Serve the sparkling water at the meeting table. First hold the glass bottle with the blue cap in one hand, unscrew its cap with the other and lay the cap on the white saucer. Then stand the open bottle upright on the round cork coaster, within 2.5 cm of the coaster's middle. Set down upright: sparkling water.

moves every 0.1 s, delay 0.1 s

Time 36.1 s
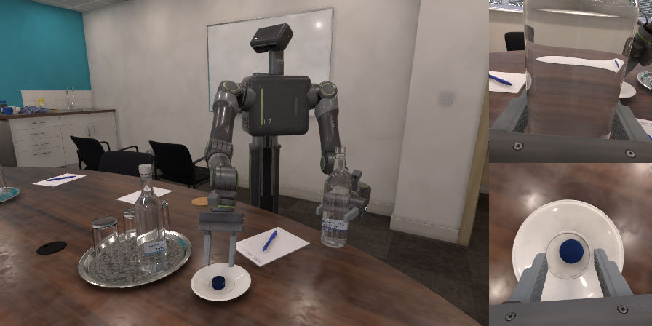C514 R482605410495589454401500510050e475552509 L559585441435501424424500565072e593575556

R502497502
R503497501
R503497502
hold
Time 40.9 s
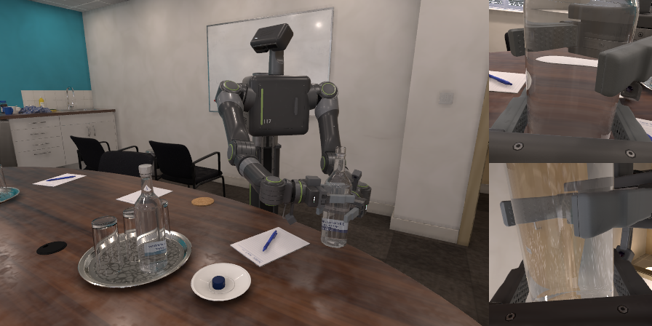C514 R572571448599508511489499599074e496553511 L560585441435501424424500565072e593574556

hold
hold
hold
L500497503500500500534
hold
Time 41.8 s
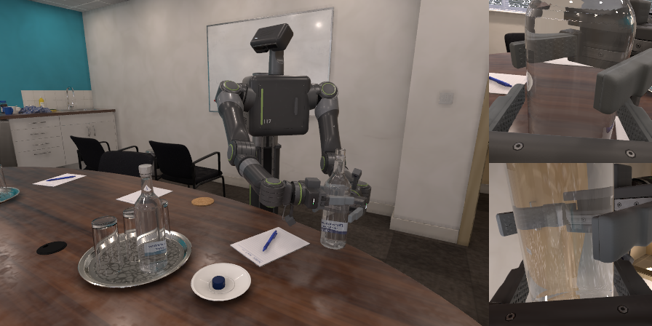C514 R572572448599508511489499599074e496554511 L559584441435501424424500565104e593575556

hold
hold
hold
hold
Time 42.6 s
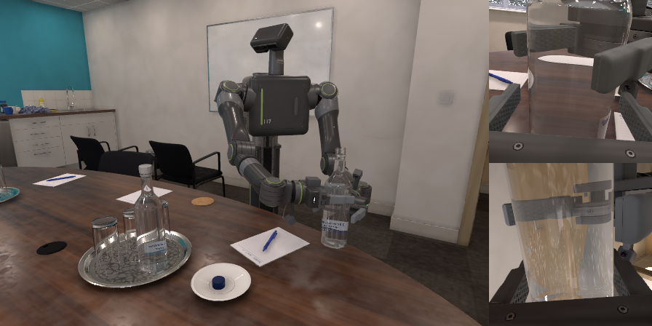C514 R572571448599508511489499599074e496553511 L562585444435501424424500565106e594577559

R494495507500499500500 L525498532
R485495514500496500500 L520498526
R473496522500493500500 L513498517
R463496529499490500500
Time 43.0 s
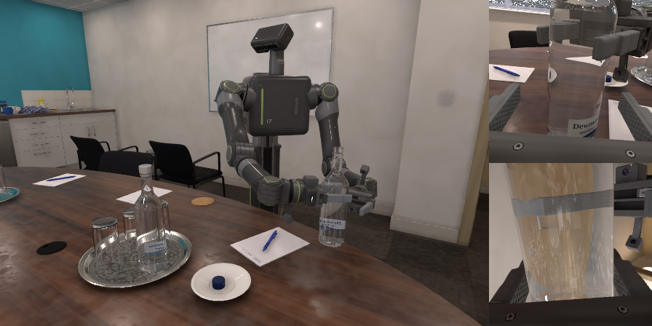C514 R569571450599508514486499599074e493556512 L572584456435502424424500565106e599583571

R458496535499490499500 L500498502499500500500
R458496538500493499500
R459497540500496499500
R460496540
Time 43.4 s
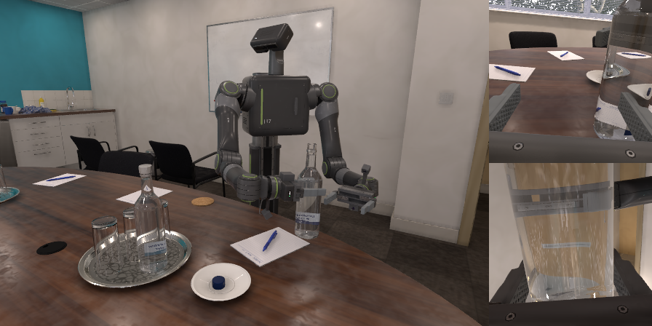C514 R552571463596508526474500597074e481567521 L573584457435501424424500565106e600584572

R461496540
R462497540500499500500
R461498540
R461495540500499499500
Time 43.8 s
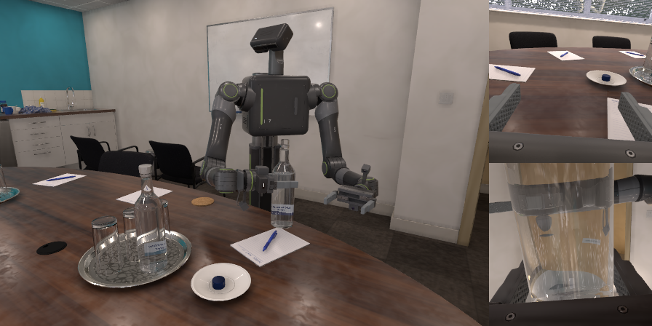C514 R535570480596509528472500596074e465577536 L573584457435501424424500565106e600584572

R461495540
R461497540
R461498540
R461497540500499500500
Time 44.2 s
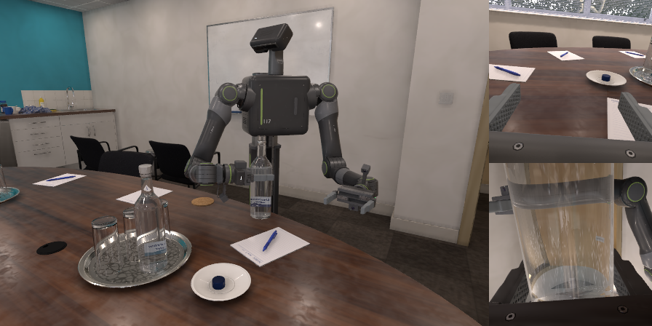C514 R518570497596508528472500596074e446579551 L573584457435501424424500565106e600584572

R461497540 L501499502
R462498539
R462498540
R462498540
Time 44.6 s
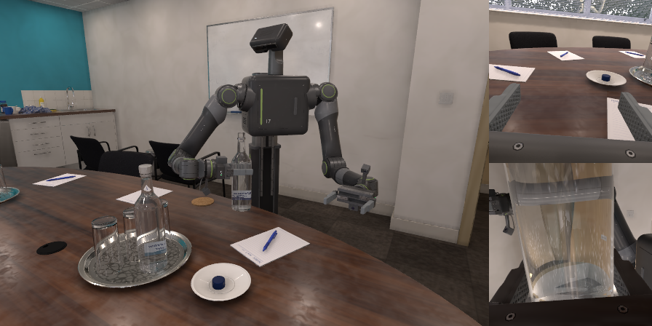C514 R500570514595508529471500596074e425572568 L573584457435501424424500565106e600584572

R461498540
R462498539
R462498539500499500500
R462499539
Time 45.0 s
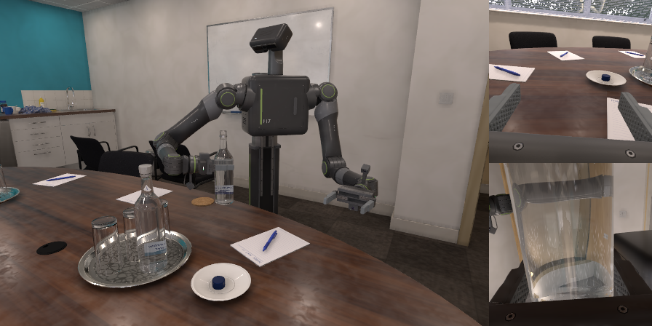C514 R483570531595508529471500596074e407554584 L573584458435501424424500565106e600584572

R463499539
R465499538
R469500533
R476503525
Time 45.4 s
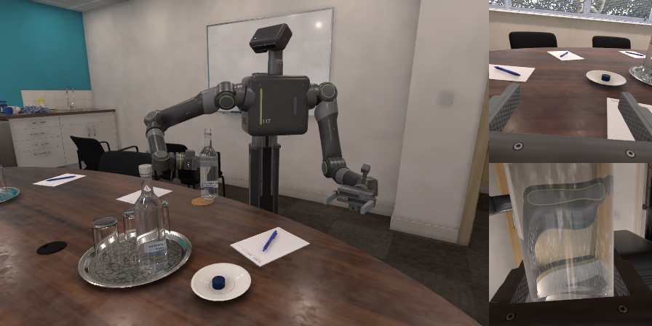C514 R466570547595508529471500596074e396532594 L573584458435501424424500565106e600584572

R485508516
R494513508
R500515503500499500500
R502513501
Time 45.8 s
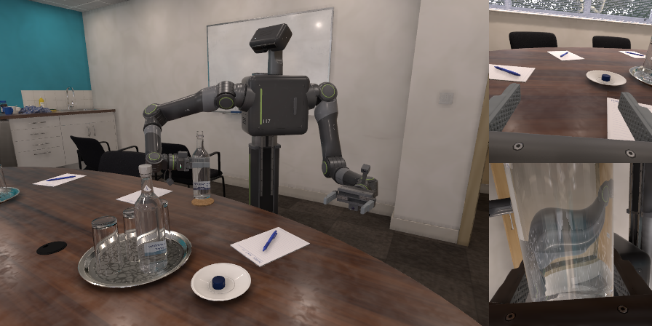C514 R459575554595508529471500596074e395528598 L573584458435501424424500565106e600584572

R502507501
R501502501
hold
hold
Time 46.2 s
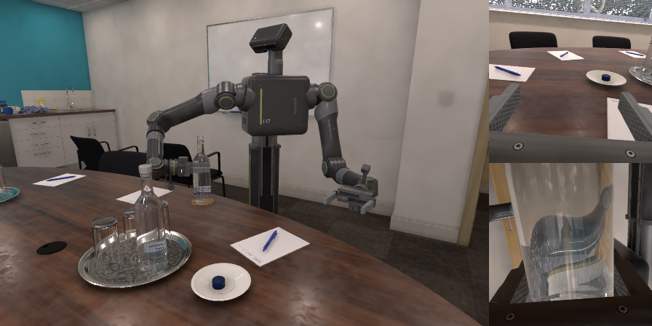C514 R459579554595508530470500595074e398535599 L573584457435501424424500565106e600584572

R501498501
hold
hold
L501498502
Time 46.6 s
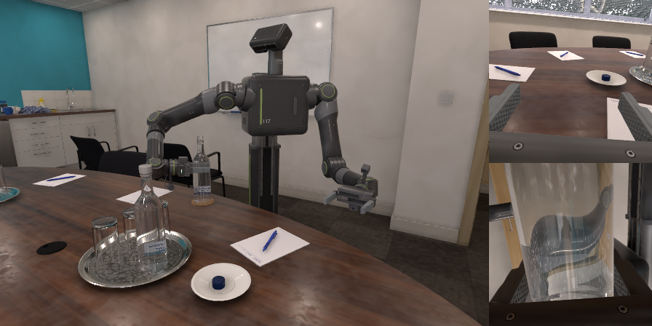C514 R459579554595508530470500595074e398535599 L573584458435501424424500565106e600584572

hold
hold
hold
R501500501500500500536
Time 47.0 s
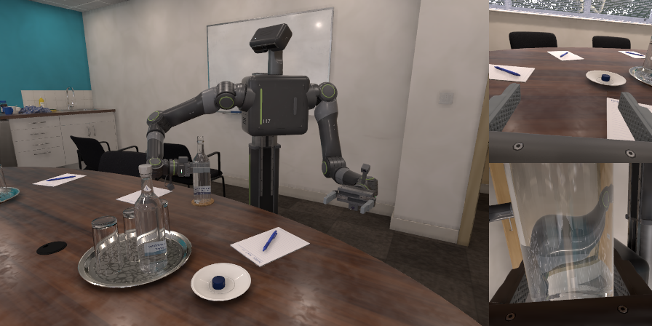C514 R459579554595508530470500595074e398535599 L573584458435501424424500565106e600584572

hold
R501500501
hold
L501499501
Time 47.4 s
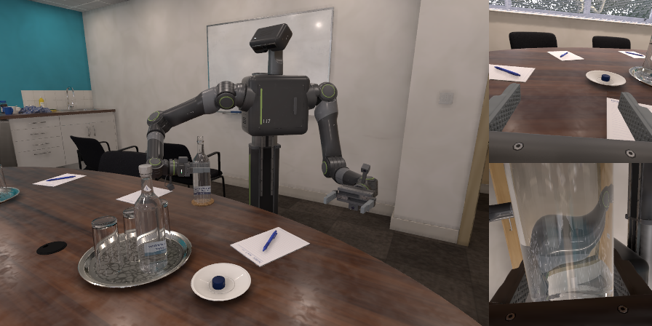C514 R459579554595507530470500595074e398536599 L573584458435501424424500565106e600584572

hold
hold
hold
hold
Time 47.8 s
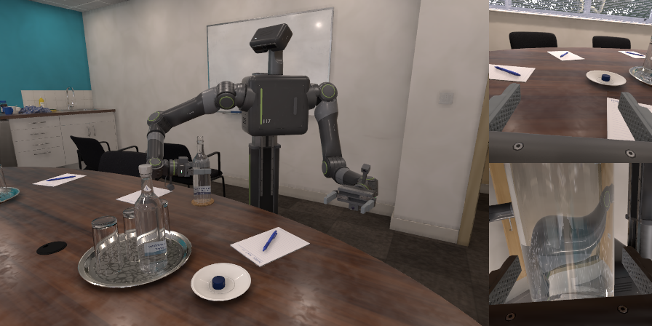C514 R459579554595508530470500595110e398536599 L573584458435501424424500565106e600584572

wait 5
R495498500
R485498497
R474498493
R463495489
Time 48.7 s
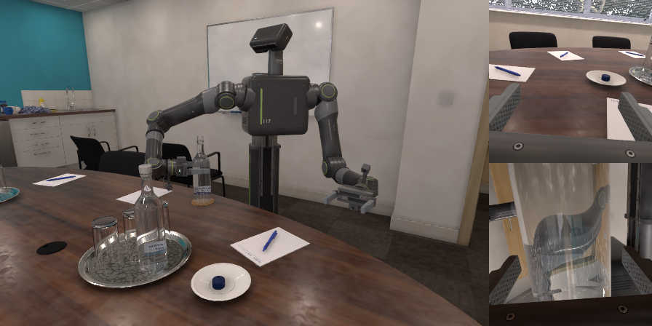C514 R456579554595508530470500595110e397535598 L573584458435501424424500565106e600584572

R459490487
R460485488
R467482491
R476482494
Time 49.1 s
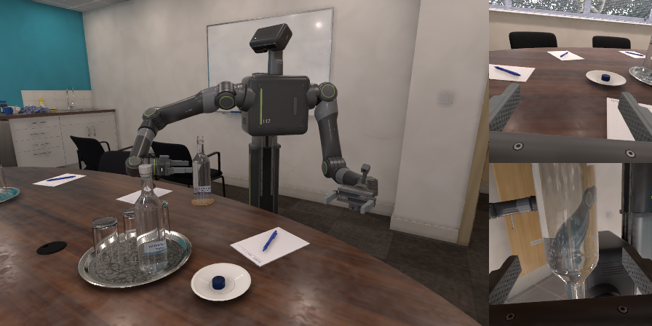C514 R439575548595508530470500595110e395529591 L573584458435501424424500565106e600584572

R487487497
R495494500
R500498501
hold
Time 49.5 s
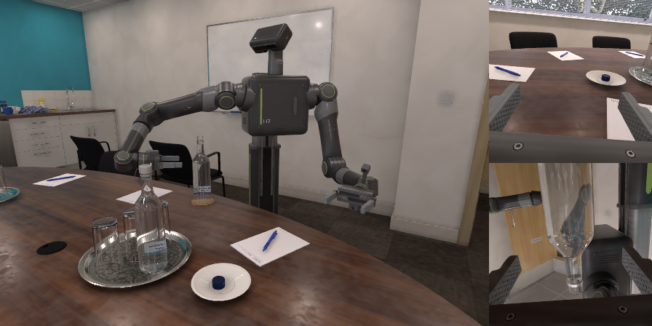C514 R432570546595508530470500595110e393524588 L573584458435501424424500565106e600584572

hold
hold
R501499501
R502500500
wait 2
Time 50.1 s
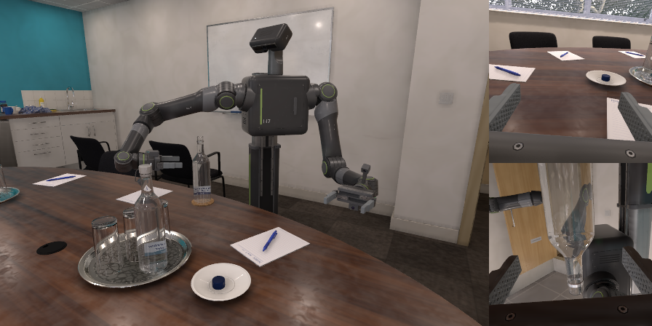C514 R432571546595508530470500595110e394525588 L573584458435501424424500565106e600584572

R501499501
hold
hold
hold
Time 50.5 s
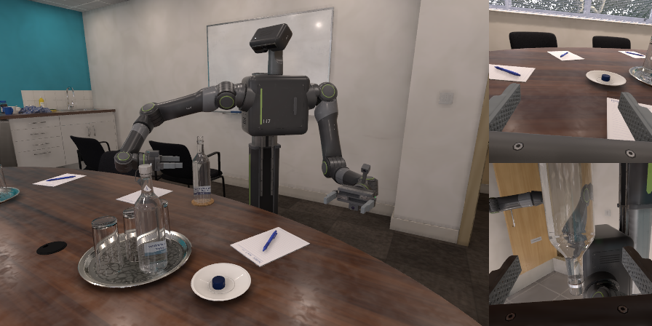C514 R432571545595508530470500595110e394525588 L573584458435501424424500565106e600584572

hold
hold
hold
hold
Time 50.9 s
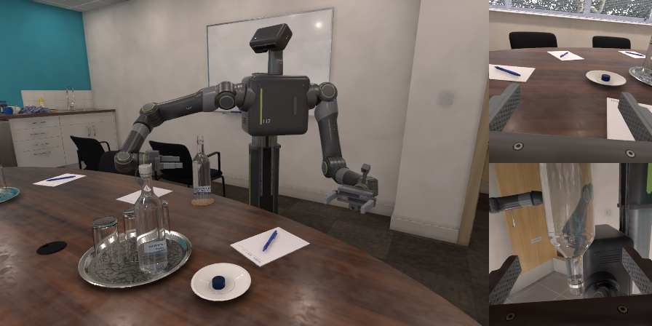C514 R432571545595508530470500595110e394525588 L573584458435501424424500565106e600584572

done
